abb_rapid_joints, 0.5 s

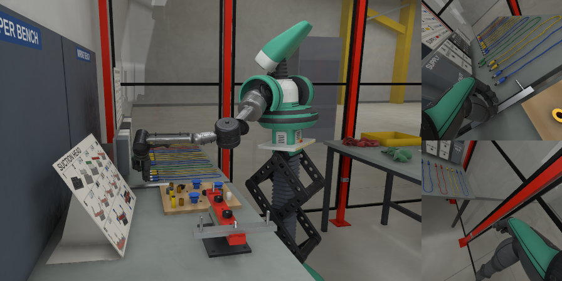R joints 18 55 38 114 63 -111 0, 377 -481 304, 0 0 -100, 100 0 0, 96, tips 15 -12 123, 21 106 124, 4 106 125, -13 107 122, -28 104 102. L joints -20 63 31 71 104 -76 -77, 349 596 33, 4 -4 -100, -77 64 -5, 2, tips 15 -38 124, 24 -55 125, 7 -55 125, -10 -41 66, -21 -39 59. Torso joints 311. Base. Camera -640 1456 463, 59 -78 -20, -80 -60 1
T_ROB_R: MoveAbsJ [17.5,55.2,38.3,113.8,63.5,-111.0,0.1], vmax, fine, tool0;
T_ROB_R: g_MoveTo 96.0;
T_ROB_R: Set_thumb [15.0,-12.1,123.1];
T_ROB_R: Set_index [21.1,105.7,124.2];
T_ROB_R: Set_middle [4.0,106.3,125.3];
T_ROB_R: Set_ring [-12.5,106.7,121.6];
T_ROB_R: Set_little [-28.1,104.4,102.2];
T_ROB_L: MoveAbsJ [-19.5,63.4,31.3,70.6,104.1,-75.9,-76.9], vmax, fine, tool0;
T_ROB_L: g_MoveTo 2.1;
T_ROB_L: Set_thumb [15.3,-38.2,124.0];
T_ROB_L: Set_index [23.8,-55.2,125.3];
T_ROB_L: Set_middle [6.6,-55.4,125.2];
T_ROB_L: Set_ring [-10.1,-40.6,65.8];
T_ROB_L: Set_little [-21.2,-38.9,59.2];
Set_torso [310.8];
Set_base [0.0,0.0,0.0];

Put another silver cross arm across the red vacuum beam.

T_ROB_R: Set_thumb [14.9,-12.0,123.1];
T_ROB_L: MoveAbsJ [-18.2,63.5,29.8,69.2,104.3,-75.7,-77.8], vmax, fine, tool0;
T_ROB_L: g_MoveTo 28.3;
T_ROB_L: Set_thumb [15.3,-25.0,124.0];
T_ROB_L: Set_index [23.8,-68.3,125.3];
T_ROB_L: Set_middle [6.7,-68.6,125.1];
T_ROB_L: Set_ring [-10.2,-40.7,66.0];
T_ROB_L: Set_little [-20.9,-38.9,59.3];
